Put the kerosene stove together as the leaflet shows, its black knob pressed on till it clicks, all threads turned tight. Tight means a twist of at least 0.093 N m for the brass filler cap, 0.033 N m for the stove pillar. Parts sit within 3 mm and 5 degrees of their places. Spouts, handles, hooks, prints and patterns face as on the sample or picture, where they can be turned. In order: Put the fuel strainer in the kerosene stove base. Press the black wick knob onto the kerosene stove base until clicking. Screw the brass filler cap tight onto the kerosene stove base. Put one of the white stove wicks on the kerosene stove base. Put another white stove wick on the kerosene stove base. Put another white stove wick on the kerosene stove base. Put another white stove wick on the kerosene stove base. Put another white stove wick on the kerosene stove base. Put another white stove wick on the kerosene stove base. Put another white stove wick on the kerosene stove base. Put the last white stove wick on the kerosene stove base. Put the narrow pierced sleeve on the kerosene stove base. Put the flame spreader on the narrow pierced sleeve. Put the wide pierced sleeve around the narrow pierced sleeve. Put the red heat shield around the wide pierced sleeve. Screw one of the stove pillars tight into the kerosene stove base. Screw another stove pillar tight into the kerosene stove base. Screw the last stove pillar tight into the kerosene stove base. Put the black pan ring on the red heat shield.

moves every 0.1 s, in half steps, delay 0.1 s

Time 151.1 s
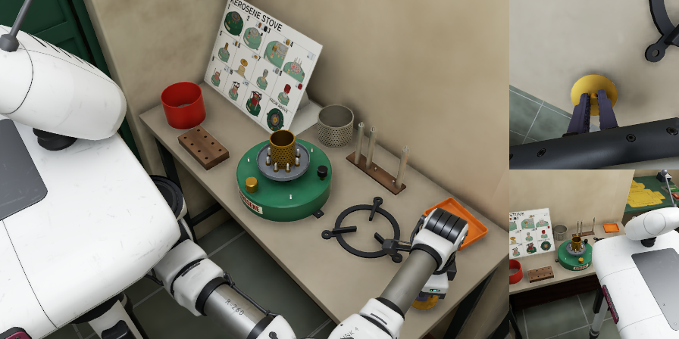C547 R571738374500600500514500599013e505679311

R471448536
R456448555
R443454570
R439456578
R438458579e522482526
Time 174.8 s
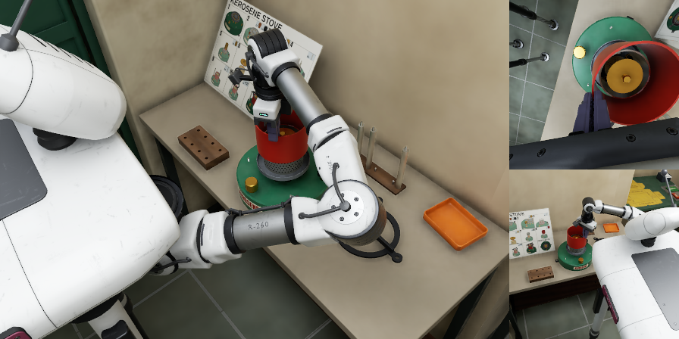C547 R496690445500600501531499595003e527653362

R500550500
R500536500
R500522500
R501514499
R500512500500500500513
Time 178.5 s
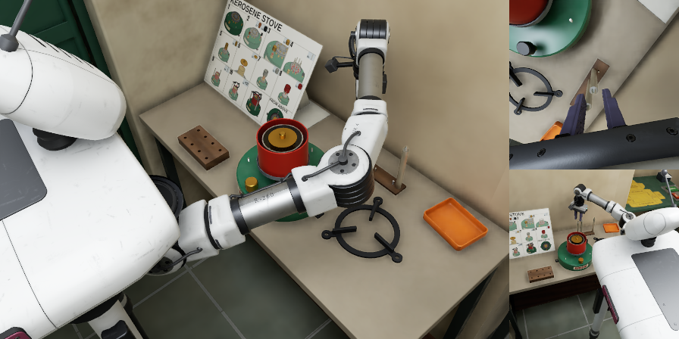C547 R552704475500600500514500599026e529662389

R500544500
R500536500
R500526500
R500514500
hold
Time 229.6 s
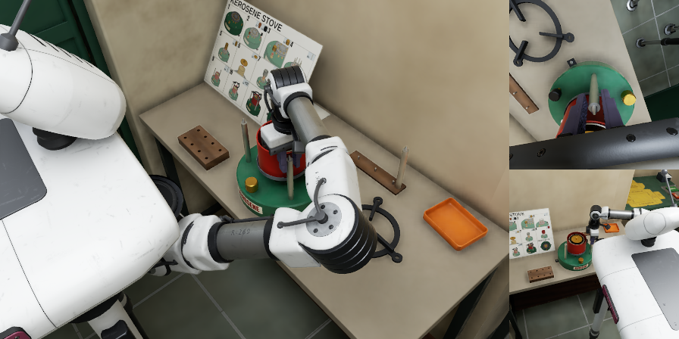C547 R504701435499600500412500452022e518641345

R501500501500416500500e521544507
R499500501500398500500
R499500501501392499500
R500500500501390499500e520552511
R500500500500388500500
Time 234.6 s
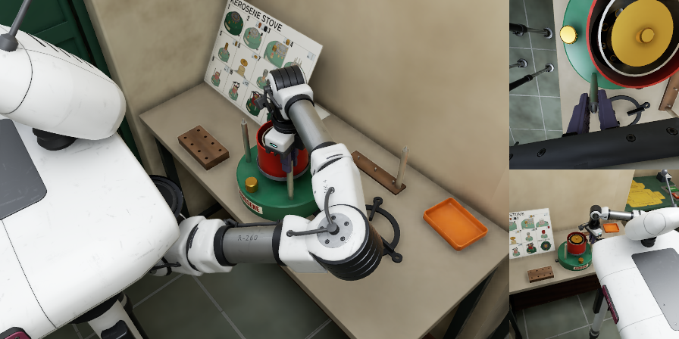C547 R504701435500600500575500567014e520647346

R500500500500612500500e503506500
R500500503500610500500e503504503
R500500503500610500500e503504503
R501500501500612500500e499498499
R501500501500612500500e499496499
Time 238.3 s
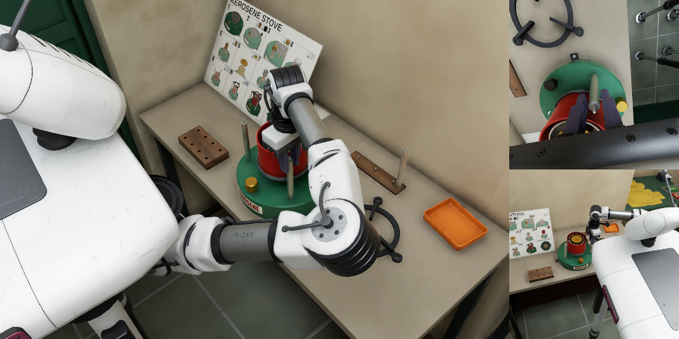C547 R504700436500600500444500417022e520646346

R500500500500392500500
R500500500500392500500
R499500501500392500500
R500500500500392500500e507518504
R500500500500392500500e503508503
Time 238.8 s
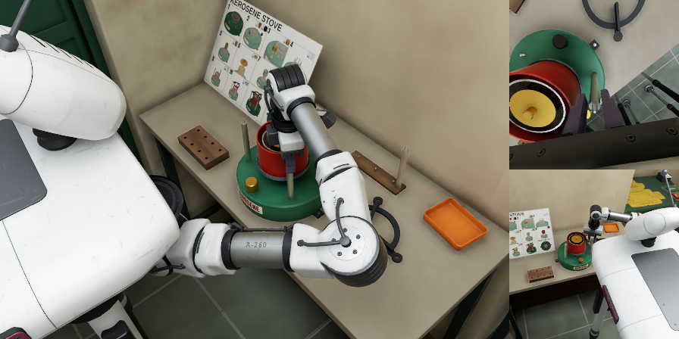C547 R504700436499600500531501405022e525657348

R500500500501392499500e499496499
R500500500501392499500e501506501
R500500500500402500500e499494499
R500502500500420500500
R500500500500446500500
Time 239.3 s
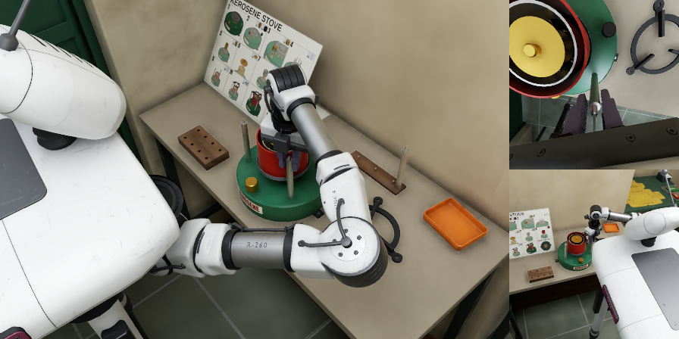C547 R504700436500600501596500472022e525657348

R500500500500474500500
hold
hold
R500500500500502500486
hold
hold
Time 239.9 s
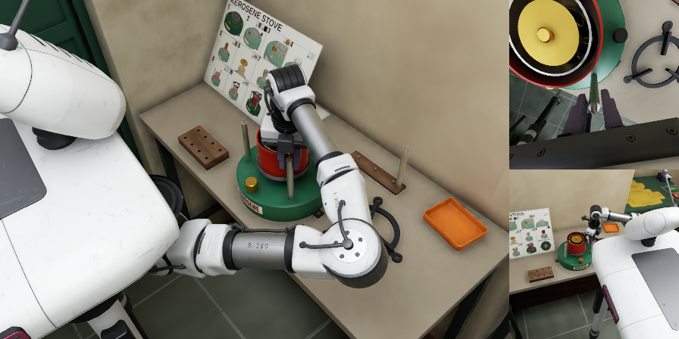C547 R504700436500600501598500478022e525659348

hold
hold
hold
R500500500500514500500
R500500500500538500500
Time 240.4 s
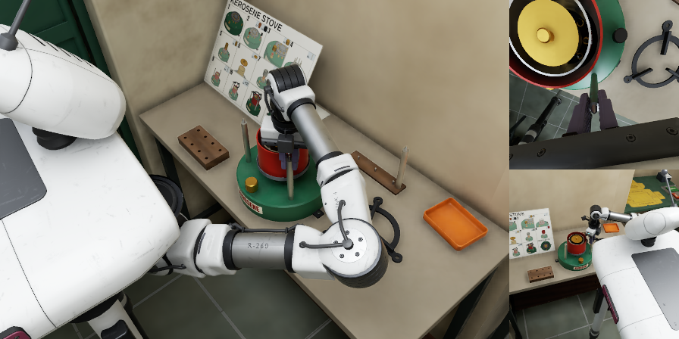C547 R504700436500600501597500474013e525658348

R500500500500562500500
R499500499500584500500
R499500499500596500500
R500500500499600501500
R500500500499600501500e491480497
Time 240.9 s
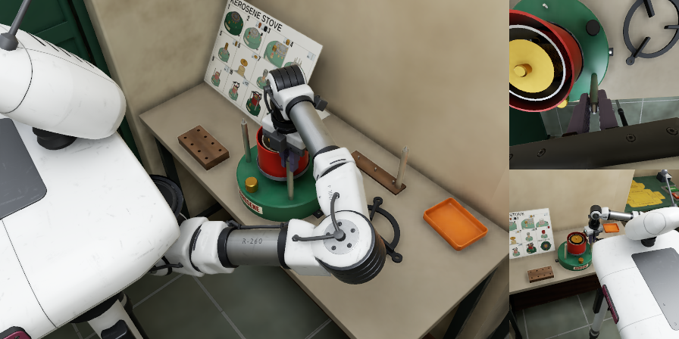C547 R504700436500600501559500419014e521648346

R500500500500602500500e494490497
R499500501500604500500e500500500
R499500501500604500500e503506500
R499500501500602500500e503506500
R500500500500602500500
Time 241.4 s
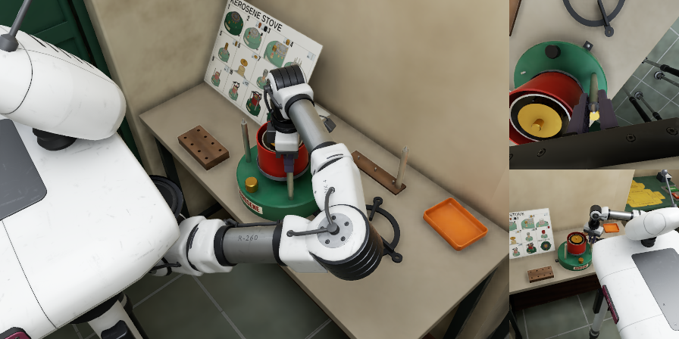C547 R504700436500600500470500405014e521648346

R500500500500594500500e484466496
R500500500500578500500
R500500500500554500500
R501500499500526500500
hold
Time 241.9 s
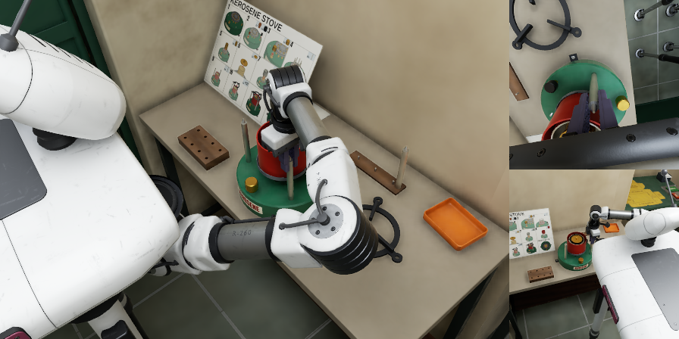C547 R504700436500600501417500444013e518641345

hold
R500500500500502500513
hold
hold
hold
hold
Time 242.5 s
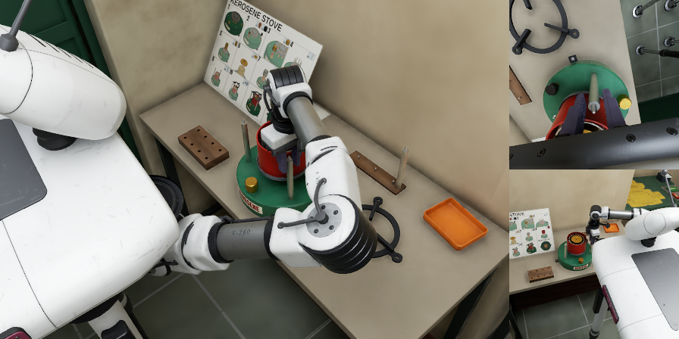C547 R504700436500600501416500446026e518641345

hold
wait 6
R500488500e509516503
R500472500e514526505
R501452501e506510506
R501438501500496500500e496488504
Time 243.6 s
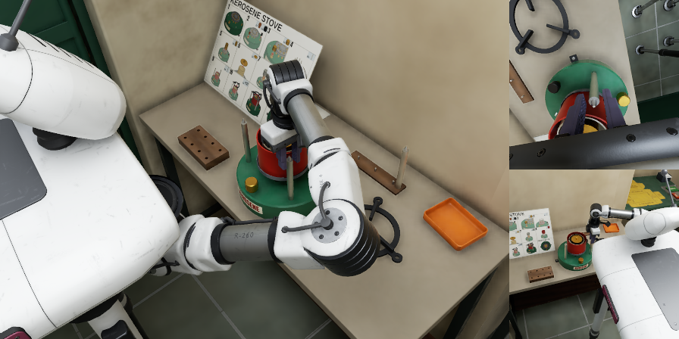C547 R504693436500600501416500445026e519644346

R509448503500486500500
R521470504500472500500
R537492508500454500500
R550502512500438500500e517528514
R560508513500426500500e517532517
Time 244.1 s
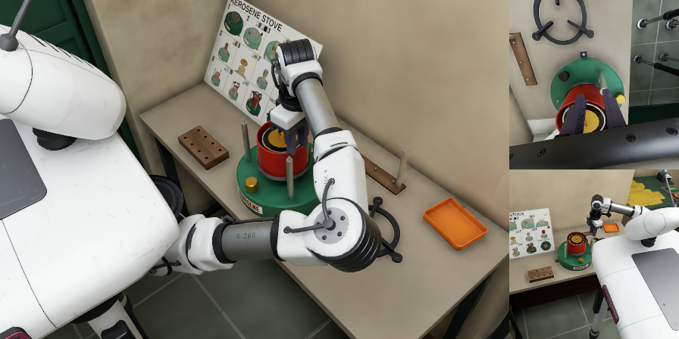C547 R512687437499600501439500421026e521646348

R564508514500418500500e520540519
R567510514499414499500e519536521
R568510516500412497500e513520518
R567508514501412499500e504502513
R567508514500414500500e506506517
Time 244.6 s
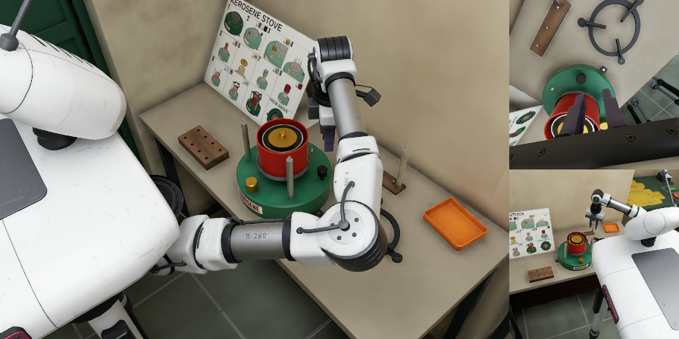C547 R532690442499600501522501402026e525653353

R567508514501414499500e503496520
R565510516501412499500e503496520
R567508514501412499500
R567508514501414499500e508508527
R568508516501414499500e503496528
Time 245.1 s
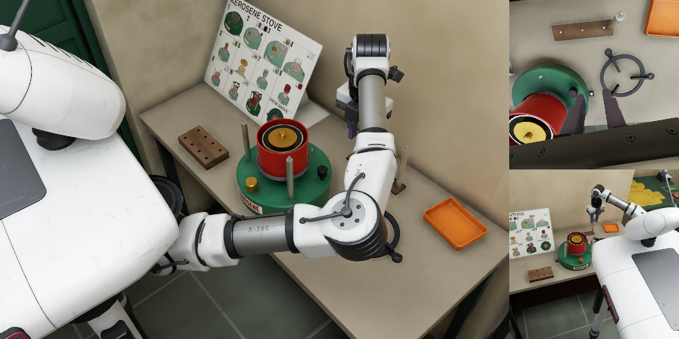C547 R548692446499600501581501442026e527654359

R567506514500414497500
R567508514500412497500
R568510516500412500500
R564508514500416500500
R558508514501424499500
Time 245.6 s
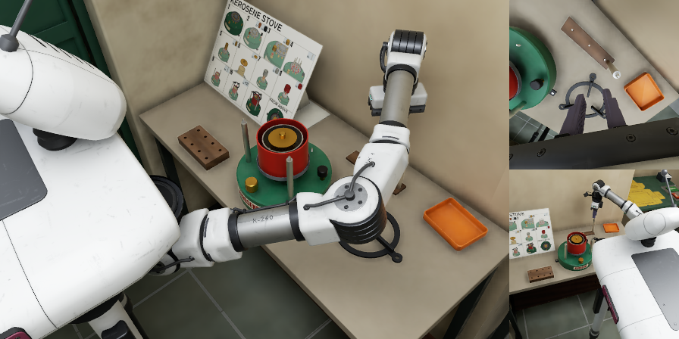C547 R568694450499600501597501525026e529657370

R548508510501438499500
R536512509500452500500
R520518505499472499500
R509520503500488497500
R503514500501496499500
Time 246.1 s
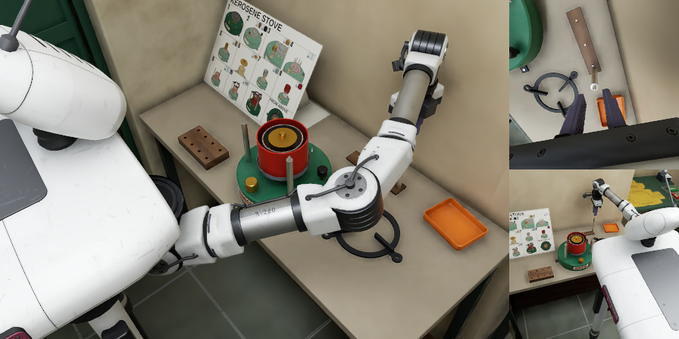C547 R575698452500600501585500553026e529660375

hold
hold
hold
R500510497
R500524497
R500536497
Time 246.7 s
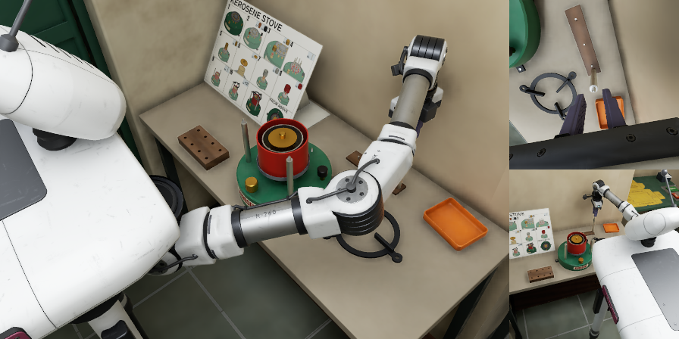C547 R575702451500600501585500553026e530662374

R499542499
R500544500
R499542501
R500538500
R500528500
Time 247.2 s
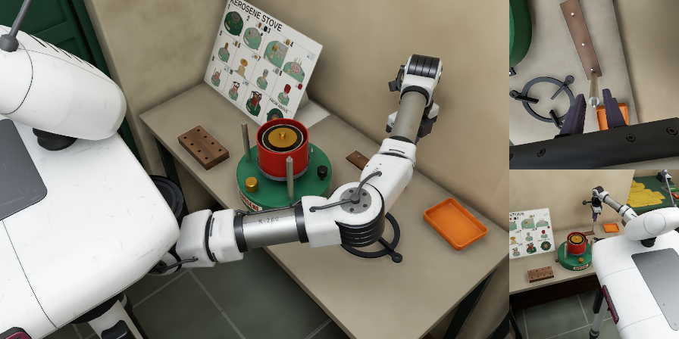C547 R575712451500600501585500553026e531667372

R500514500
hold
hold
R500500500500500500481
hold
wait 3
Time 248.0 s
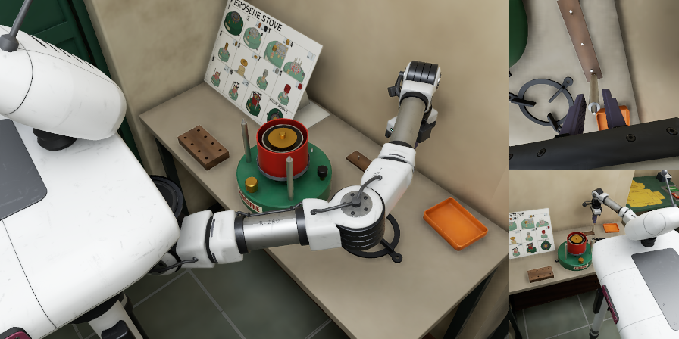C547 R575714451500600501585500553014e531668372

hold
hold
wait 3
R500488500
R500474500500498500500
R494460503500492500500
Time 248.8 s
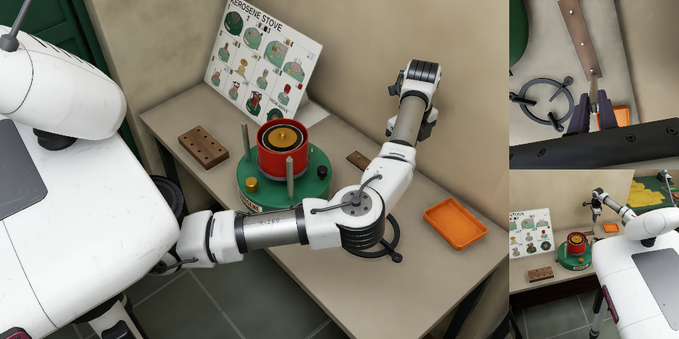C547 R575711451500600501585500553013e531667372

R485454507500482500500
R472458512500466500500
R461466518500448500500
R450466524500434500500
R441462527499424501500e492464506
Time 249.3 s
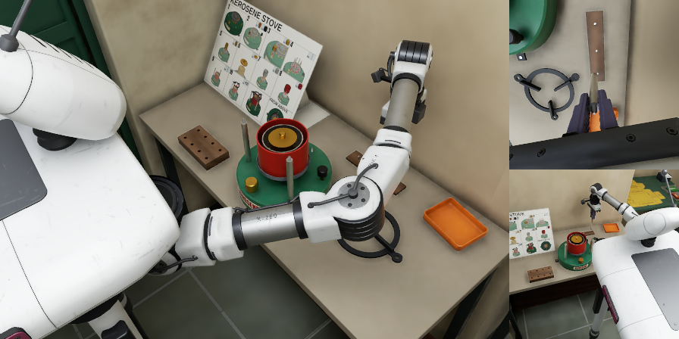C547 R564700456500600501552499585013e530662373

R437460528499420501500
R437458528500418500500
R437460528500418500500
R437460528500418500500
R437460528499418501500e489466517
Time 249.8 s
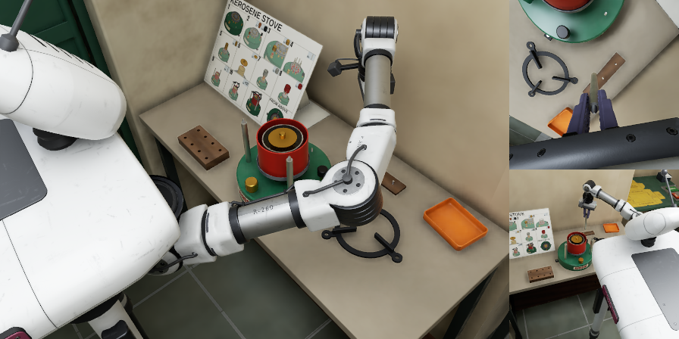C547 R549690463500600501485499599013e528655377

R438460529499420501500e486462517
R437458528501420501500
R437460528501418501500
R440460528500418500500
R441462527500422500500
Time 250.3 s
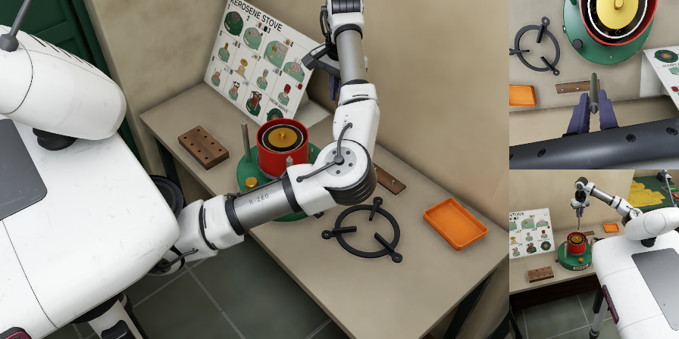C547 R530678471500600501416499555013e526649384

R448468522500432500500
R457480519500444500500
R469504515500458500500
R479530510500472500500
R490550504499486501500
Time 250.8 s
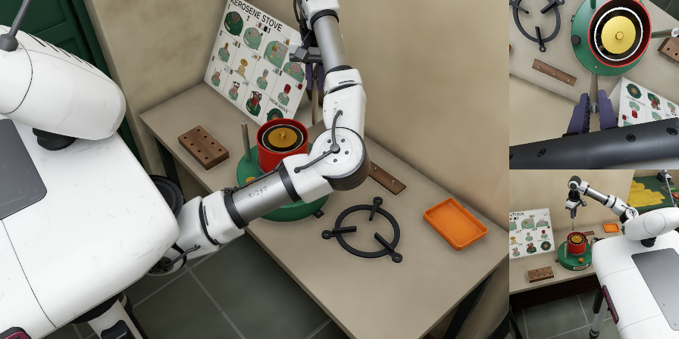C547 R521679475500600501401500516013e525650389

R497558503
R500548500
R500532500
R500516500
hold
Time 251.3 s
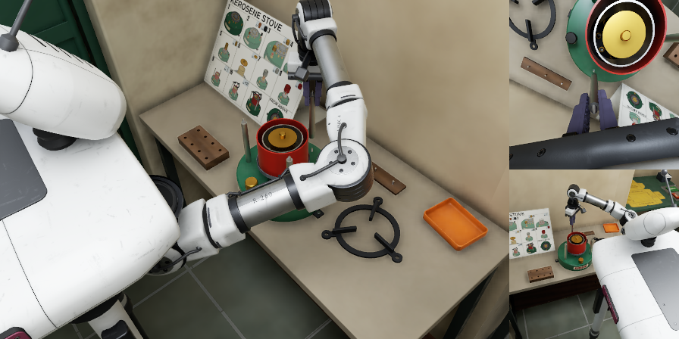C547 R520688475499600500401499515013e527656388

hold
hold
R501512499
R501526499
R500540500
R500544500
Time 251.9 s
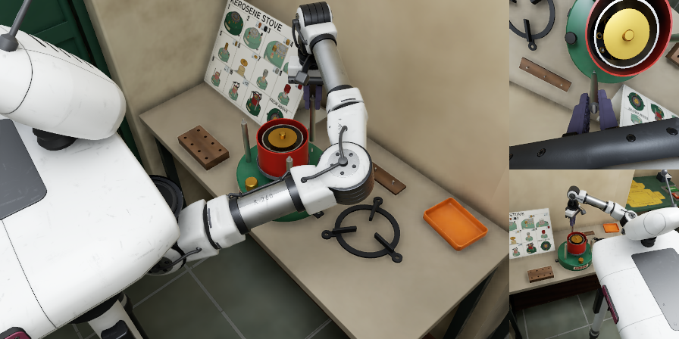C547 R521693475499600500401499516013e528658387

R500536500
R500522500
R500516500
R500512500501504499500
R500506500501526499500
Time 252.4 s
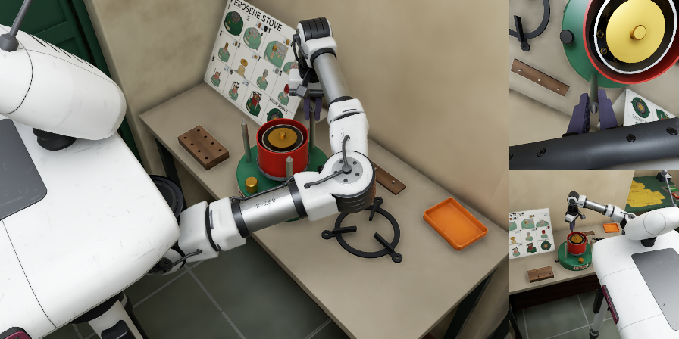C547 R521700475499600500401499516013e529662386

R500502500500554500500
R500502500500580500500
R500502500500598500500
R500502500500606500500
R501502499500608500500
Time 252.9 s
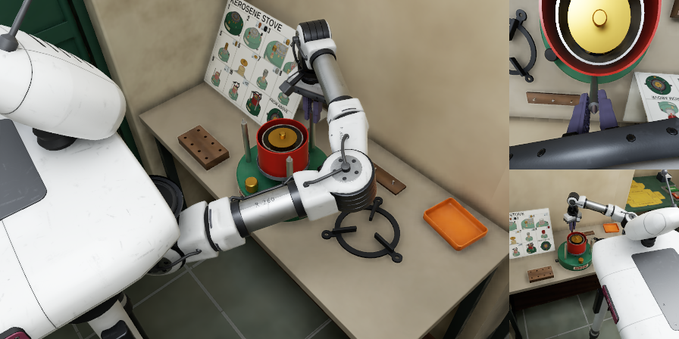C547 R521700475500600500432499573013e528658386

R501502499500608500500
R501502499500608500500
R501502499500608500500
R501502499500608500500
R501502499500608500500e490468496
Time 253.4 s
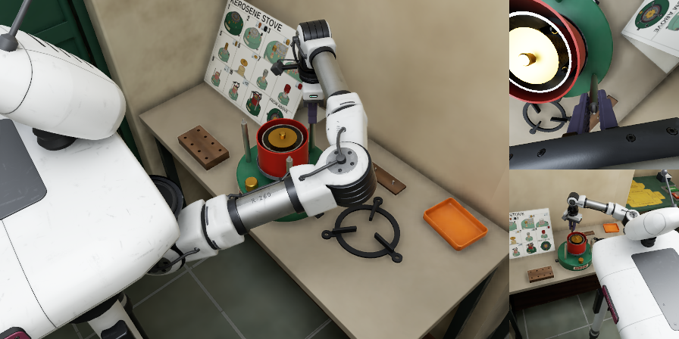C547 R521700475499600501526499596013e527652385

R501502499500608500500
R501504499499608499500
R500504497499608499500e500500500
R500504497499608501500
R500504497499608501500e501504501
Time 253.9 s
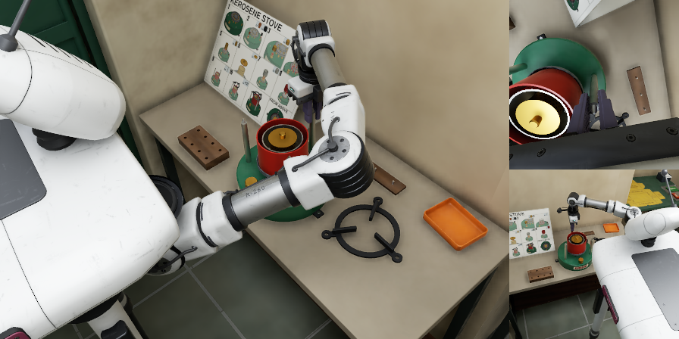C547 R521700475499600501598500519013e525647384

R500504497497608500500e503506500
R500504497497608500500
R500504497499608501500e501504501
R500504497499608501500e503508500
R500504497499608501500e500500500
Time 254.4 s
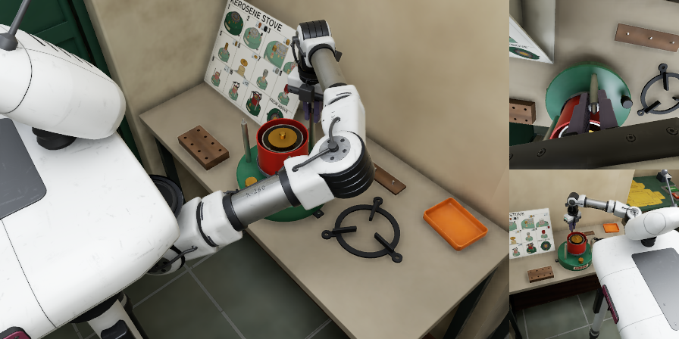C547 R521700475500600501575501434013e525648384

R500504497499608501500e501506501
R500504497499606501500
R499504499499606501500e501504501
R499504499499608501500e504510501
R499504499499608501500
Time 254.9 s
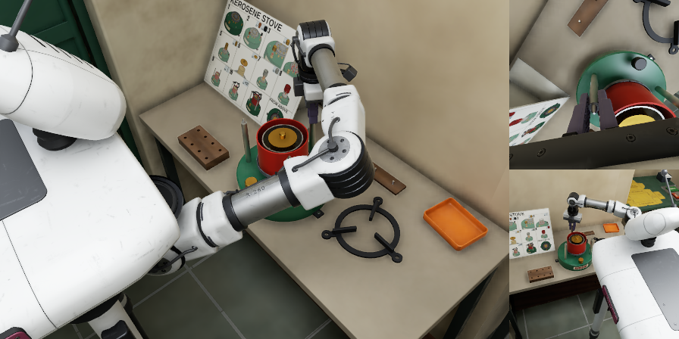C547 R521700475500600501484501401013e525648384

R499504499499608501500e500500500
R499504499500604500500e503508500
R499504499499590501500
R500504500499570501500
R499504499500540500500
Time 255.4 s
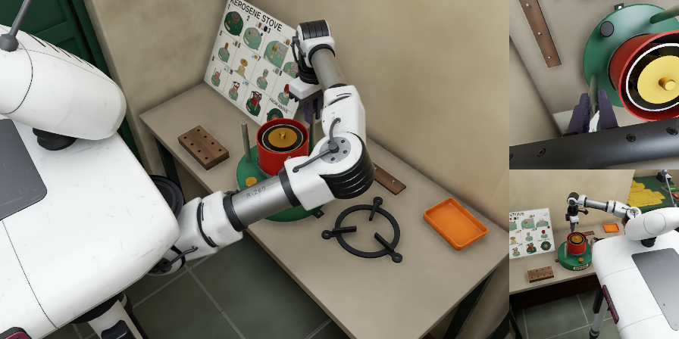C547 R521700475500600500409500458013e524646384

hold
hold
hold
R500502500500498500510
R500500500500494500509
R500500500500472500500
